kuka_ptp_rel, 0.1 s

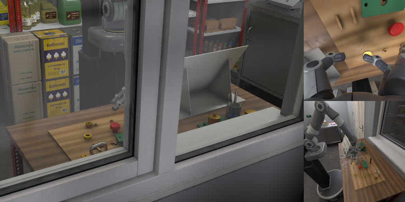R joints 0 35 -15 115 4 37 78, 530 -120 896, -1 -2 -100, -39 -92 3, 47, tips 0 -36 158, 30 125 157, 0 34 160, -30 125 157. Torso joints 802. Base. Camera 1800 -945 1641, -75 51 -43, 54 84 6

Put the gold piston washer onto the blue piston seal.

PTP_REL {A1 1.65, A2 0.01, A3 0.01, A4 1.53, A5 1.58, A6 -1.73, A7 -0.07}
GRIP(47.2)
